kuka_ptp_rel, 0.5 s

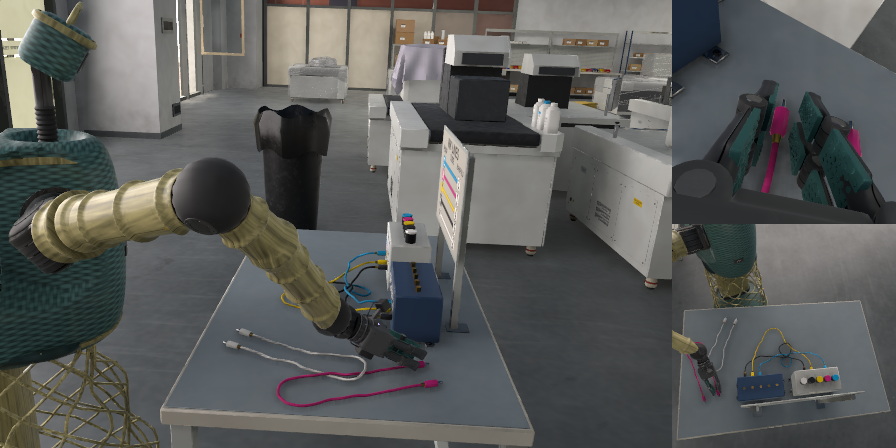R joints 128 52 18 115 4 39 124, 818 -408 36, 86 -3 -52, -3 -100 0, 23. Torso joints 588. Base. Camera 265 -1497 726, 30 91 -30, 95 -30 3

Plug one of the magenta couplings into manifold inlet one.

PTP_REL {A1 -0.69, A2 -0.14, A3 0.34, A4 -0.43, A5 -0.31, A6 0.02, A7 0.29}
